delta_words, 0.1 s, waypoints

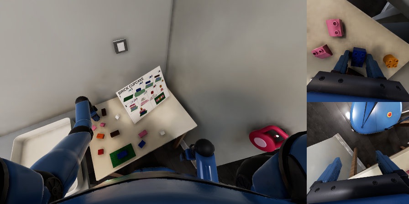R 213 735 126, 0 100 0, -100 0 -6, 94. L -472 851 448, 0 100 0, -73 0 68, 46. Base. Camera 869, 0 82 58, 100 0 0

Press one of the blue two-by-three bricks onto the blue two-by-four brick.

R right 0 L down 3 tipaway 0 B500500500
